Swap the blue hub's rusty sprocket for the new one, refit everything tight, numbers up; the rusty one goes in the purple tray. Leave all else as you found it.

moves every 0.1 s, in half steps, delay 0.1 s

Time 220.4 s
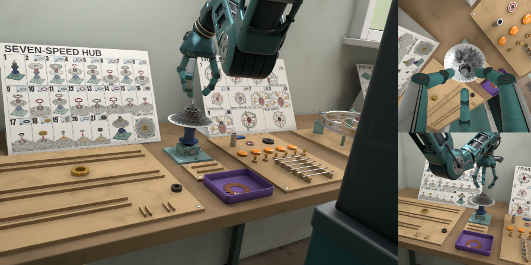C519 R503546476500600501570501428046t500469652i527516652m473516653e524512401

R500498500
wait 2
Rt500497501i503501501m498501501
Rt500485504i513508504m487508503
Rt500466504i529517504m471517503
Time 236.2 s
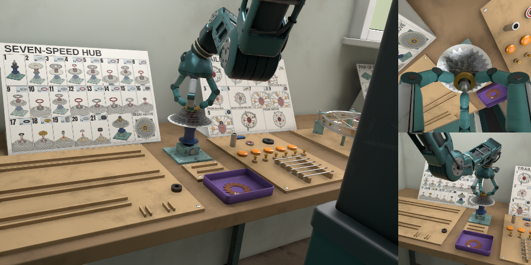C519 R503560475501600500587499451044t500470636i526515637m474515637e525512402

R499498502500388500500t500503501i497498500m503498500
R500498500499388502500t500505501i495497500m505497500
R500498500499392502500
R499500502500406500500t500504500i499500500m503498500
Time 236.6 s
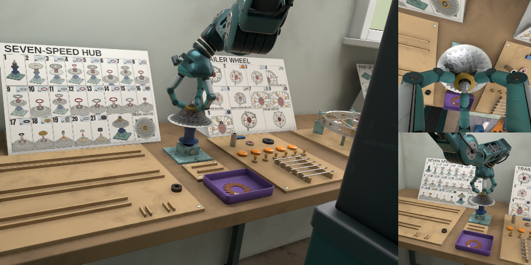C519 R503560475501600500595499532039t500472637i524514637m476514637e525500415

R500500500498428499500t500501498i496498498m503498498
R501500498498480499500t500502498i496498497m504498497
R500500500500532500500t500503498i495497497m505497497
R503502499500574500500
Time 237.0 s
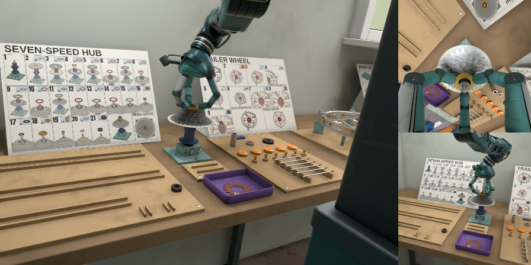C519 R503560476500600500569500572034t500474636i521512636m478513636e522487424

R503502499500600500500t500504499i495497498m506496497
R501502498500612500500i494497497
R501502498500616500500t500505498i493496497m507496496
R501504498502616501500i493496496m508495495
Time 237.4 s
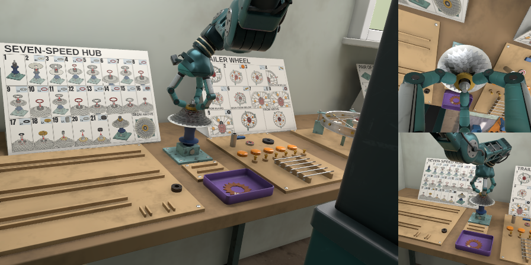C519 R503560476501600500599499515034t500474636i521512636m478513636e526503413

R501504498502614501500t500506498i492495496m509495495
R501502498502614501500
R501502498500610500500t500505498i493496496m507495496
R501502498502592501500t500502499i498499499m503498499
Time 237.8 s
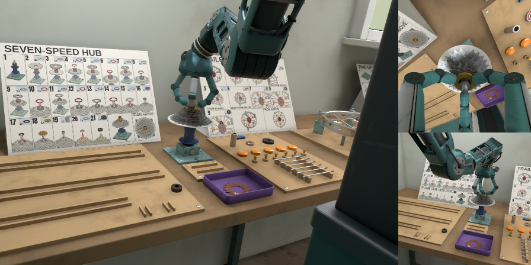C519 R503560476501600500577499436034t500474636i521512636m478513637e525513400

R501502498502562501500t500499500i501500500m499500500
R500502500502514501500t500498500i501501500m499501500
R500502500500466500500t500498500i502501500m498501500
R500502500500426500500t500497500i503502500m497502500
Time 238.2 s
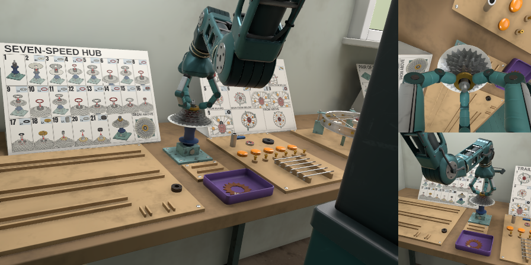C519 R503560475500600500544500410035t500473636i522513636m478513637e523516396

R500502500500400500500t500497500i503502500m497502500
R500500500500390500500i503502500m497502500
R499498502500388500500
R501498503499388502500
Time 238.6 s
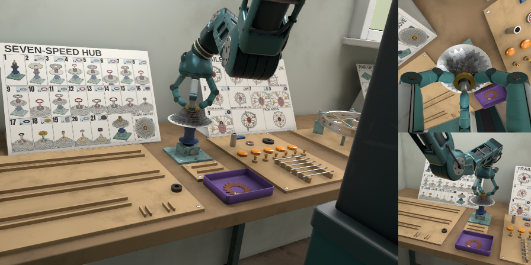C519 R503560475501600500590499456042t500470636i525515636m475515637e525512403

R501498503499388502500i497498500m503498500
R501498503499388502500t500503501i496497500m505497500
R499498502500392500500
R497498501500412500500t500505500i496498500m504498500
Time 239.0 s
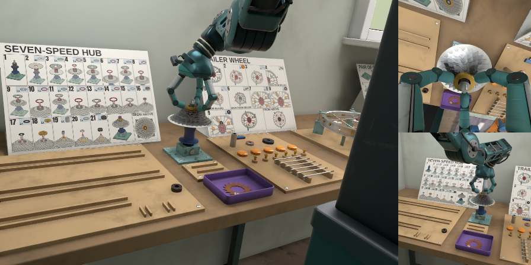C519 R503560476500600500593500538040t500470636i524514637m476514637e525498416

R498500499500442500500t500500499i499499499m501499499
R498500499500488500500t500502498i496498497m505497497
R499500497498536499500
R499502497500576500500t500503499i495497498m506497497
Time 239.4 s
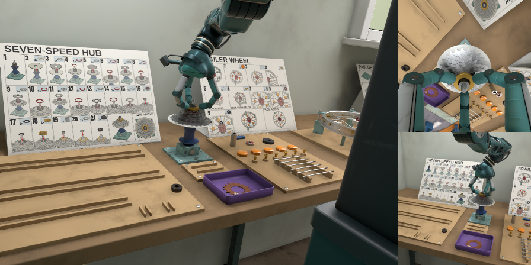C519 R503560476500600501567499574035t500473636i522513636m478513637e523487424

R499502497500600500500t500503499
R499502497499612502500i494497498m507496497
R499502497499614502500t500504499i493496497m508496496
R499502497502614501500t500505498i493496496m508495495
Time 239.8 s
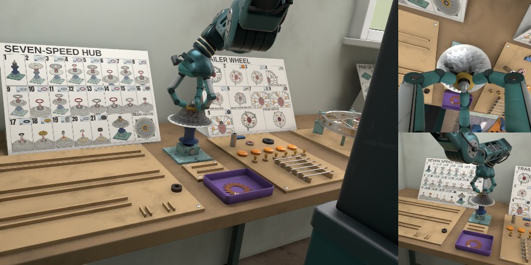C519 R503560476501600500599499514034t500474636i521512636m478512637e526503413

R498502499502614501500i492495496m509495495
R498502499502614501500t500506497i491495495m510494494
R498502499502610501500t500504498i493496496m508496496
R497502501502590501500t500501500i498499499m503498499
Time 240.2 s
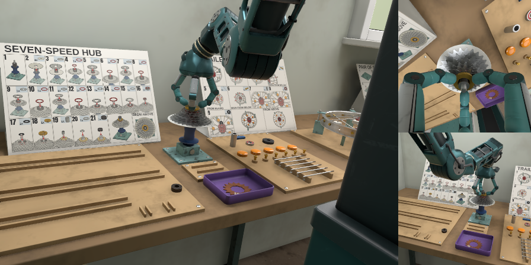C519 R503560475500600499577499436034t500474636i521512636m478512637e525513400

R497500501502566501500t500499500i501500500m499500500
R499500502502536501500t500498500i501501500m499501500
R499502502501514498500t500498500i502501500m498501500
Rt500497500i503502500m497502500
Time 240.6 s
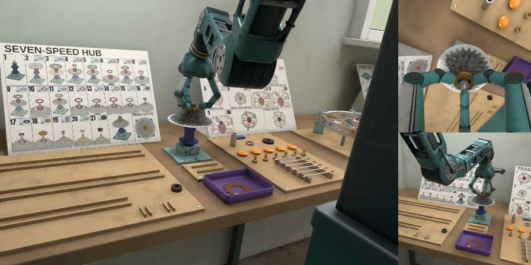C519 R503560475499600500537500407035t500473636i522513636m478513637e522516396

R499500502500500500500t500497500i503502500m496502500
hold
Ri502501500
R500500500500498500500
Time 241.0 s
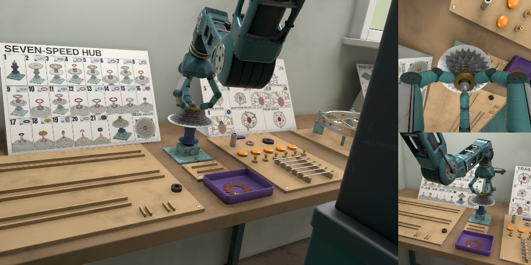C519 R503560476500600500536500407043t500470636i525514636m474515637e522516396

R499500497500484500500
R499502497500464500500
R501502498500432500500
R502500501500404500500
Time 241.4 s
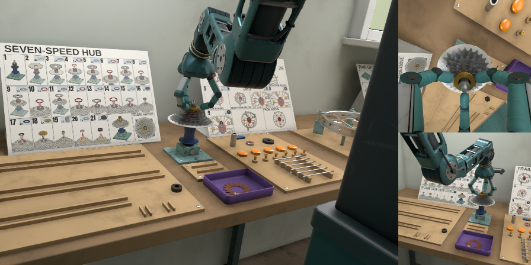C519 R503560475500600500548500412044t500469636i526515636m474515637e523516396

R501500503500392500500
R501500503500388500500
R502500501499388502500
R499498502499388502500t500501501i498499500m503499500
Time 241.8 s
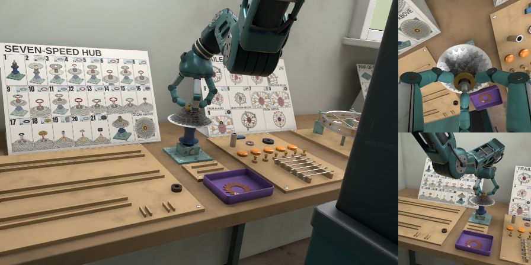C519 R503560475501600500595499470044t500469636i526515636m474515637e526510405

R499498502500388500500t500503501i496498500m504497500
R500498500500392500500t500503500
R500498500500406500500t500505500i496498500m504498500
R499500502500428500500t500504500i501500500
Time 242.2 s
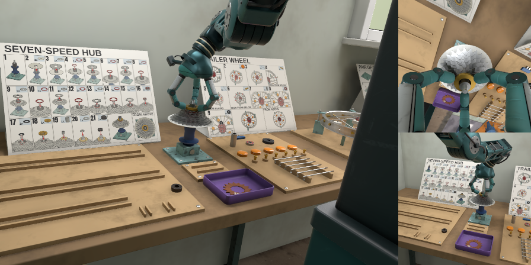C519 R503560475500600501587499550038t500472637i523514636m477513637e524496418

R498500499498480499500t500499500i499500500m501500500
R501500498498532499500t500501498i496498498m504498497
R501502498500574500500m505497497
R501502498500600500500t500503499i495497498
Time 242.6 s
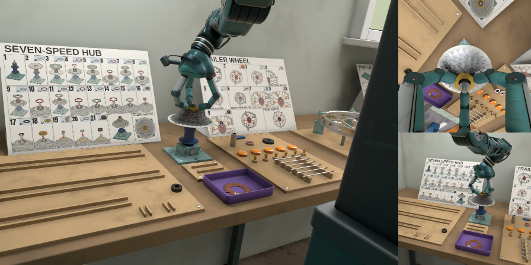C519 R503560476500600500576500565035t500473636i522513636m478512636e523490423

R499502497499612502500t500503499m505497498
R499502497499614502500t500504499i495497498m506496497
R499502497502614501500t500504498i494497497
R499502497502614501500t500505498i493496497m507496496
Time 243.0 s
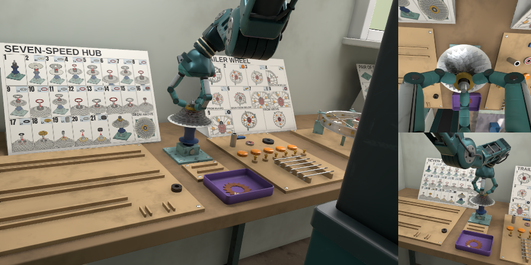C519 R503560476500600499600500493034t500474636i522512636m479512636e526506409

R498502499500614500500i493496496m508495495
R498502499500610500500t500504498i494497497m506496496
R498502499502590501500t500501499i498499499m502499499
R497502501503562499500t500499500i501500500m499500500
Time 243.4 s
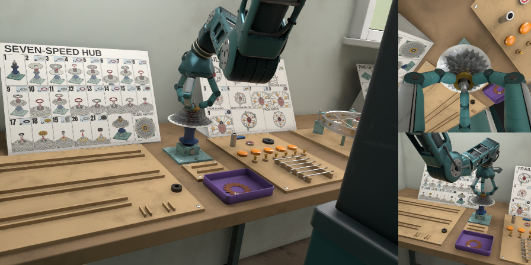C519 R503560475500600499563499422034t500474636i521512636m479512636e524514398

R497502501503512499500t500498500i501501500m499501500
R498502499500464500500t500497500i502501500m498501500
R502502501500426500500t500497500i502501500m497502500
R501502503500402500500t500497500i503502500m497502500
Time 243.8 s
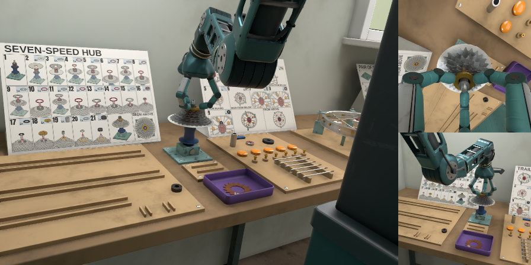C519 R503560475500600500552500415037t500472636i523513636m478513636e523516396

R501500503500390500500
R499498502500386500500m498501500
R500498500499388502500i501501501m498501500
R500498500499388502500t500501501i498499501m503499500
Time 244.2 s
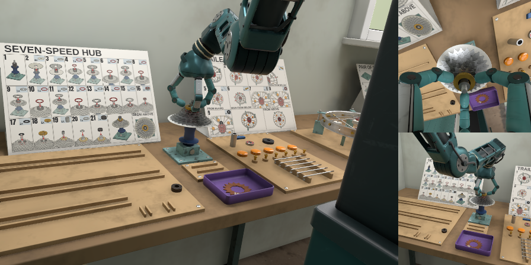C519 R503560475501600500597499476043t500469636i526515636m475515636e526509406

R501498503500388500500t500503501i496498501m504498500
R501500503500394500500t500503500m504498500
R499500502499412502500t500505500i496498500m503498500
R498500499499440502500t500505500i500500499
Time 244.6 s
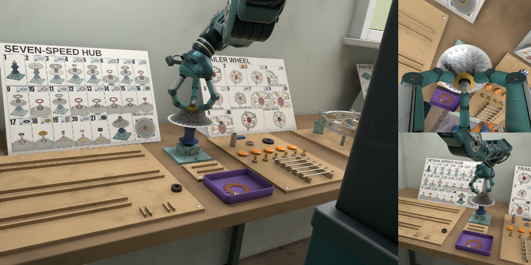C519 R503560476500600501584499555038t500471637i523513637m477513636e524494420

R499498497500488500500t500501499i497499498m502499499
R501500498499536497500t500501498i495497497m505497497
R500502500498576499500
R500502500500602500500t500502499i494497498m506497497
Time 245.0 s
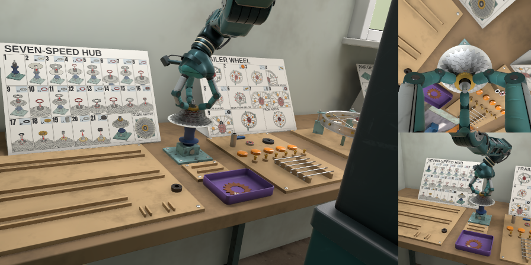C519 R503560476500600500576500566034t500474636i522513636m478512636e523490422

R501502498502612501500t500503500m507496497
R501502498502614501500t500503499i493496497m507496496
R501502498499614502500t500504498m508495495
R501502498499614502500i492496495m509495495
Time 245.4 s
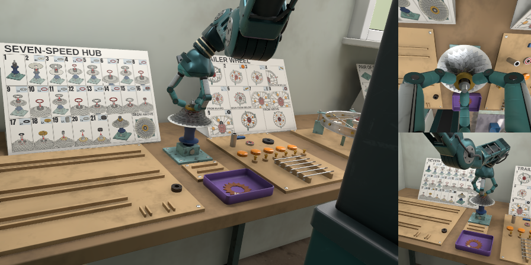C519 R503560476501600500600499494034t500474636i521512636m478512637e526506409

R499502497500614500500t500505498i491495495m510495494
R499502497503610499500t500504498i493496496m508496495
R499502497502590501500t500501500i497499499m503499499
R499502497502562501500t500499500i501500500m499500500
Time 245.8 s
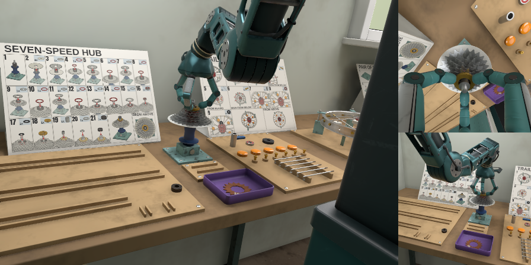C519 R503560476500600499563499422034t500474636i521512636m478512637e524515398

R498502499500512500500t500498500i501501500m499501500
R500502500501464498500t500498500i502501500m498501500
R502502501501426498500t500497500i503501500m497502500
R500500500500402500500t500497500i504502500m496502500
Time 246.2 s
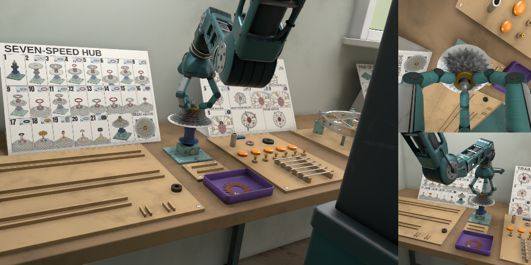C519 R503560475500600500552500415037t500472636i523513636m478513637e523515397

R502498501499390502500
R501498503499388502500
R499500502499388502500
R499500502500388500500t500501501i498499500m503498500
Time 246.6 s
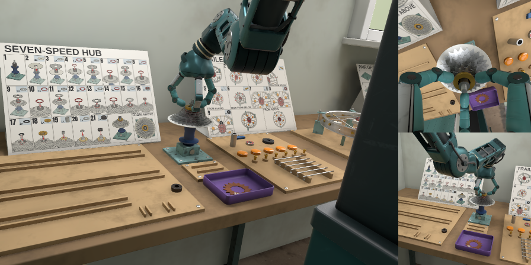C519 R503560475501600500597499476044t500469636i526515636m474515637e526509406

R502498501500388500500t500503501i496498500m505497500
R499498502500392500500i496498500
R499498502499412502500t500505500i496498500m503498500
R498498499499440502500t500505500m501500500
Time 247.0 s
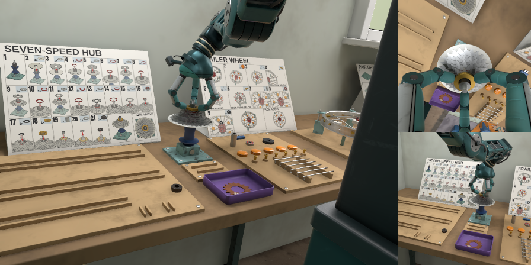C519 R503560476501600501583499555037t500472637i523513636m478513637e524494420

R498500499500490500500t500500499i499500499m502499499
R498502499498536499500t500501498i496498497m505497497
R501502498498576499500
R499502497500600500500t500502499i495497498m506497497
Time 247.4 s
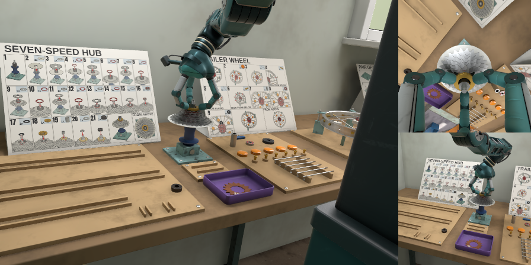C519 R503560476500600500576500565034t500474636i522512636m478513636e523490423

R499502497502612501500t500503499m507496497
R499502497502614501500i494497498
R499502497500614500500t500504498i493496497m508495496
R498502499500614500500t500505498i493496496
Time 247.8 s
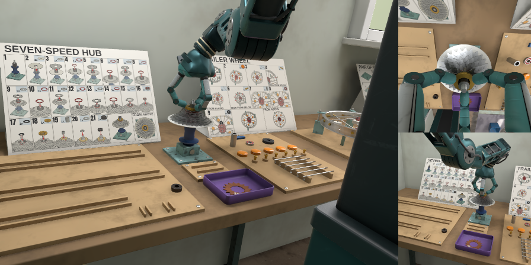C519 R503560476500600500600500494034t500474636i521512636m479512637e526506409

R498502499502614501500i492495496m509495495
R498502499502610501500t500504498i494496497m507496496
R497502501502590501500t500501499i498499499m502499499
R499502502502566501500t500499500i501500500m499500500
